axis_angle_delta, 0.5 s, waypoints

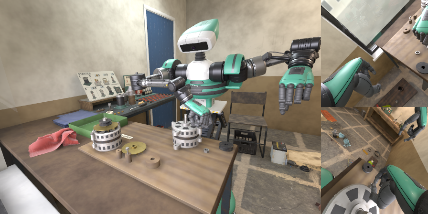R 410 141 101, -1 0 -100, -11 99 0, 1, tips 17 34 107, 18 57 108, 7 43 66, -10 40 59, -21 40 54. L 399 416 221, 0 1 -100, -98 21 0, 19, tips 15 -23 124, 15 -71 125, 6 -44 74, -10 -40 66, -21 -39 60. Base. Camera 1018 360 371, -79 -56 -25, -57 82 -5

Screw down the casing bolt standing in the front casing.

right position: -0.1 -0.2 -0.1; rotation: -0.01 0.01 -1.00 50.5; gripper: 0.0; thumb: 0.2 0.7 -0.4; index: 0.2 -0.8 -0.4; middle: 0.0 0.1 -0.3; ring: 0.0 0.2 -0.3; little: 0.0 0.1 -0.2
left position: 0.1 0.0 0.0; rotation: 0.54 0.84 0.08 0.1; gripper: 1.9; thumb: 0.0 0.0 0.0; index: 0.0 0.0 0.0; middle: 0.0 0.0 0.0; ring: 0.0 0.0 -0.1; little: 0.0 0.0 0.0
base: 0.0 0.0 0.0
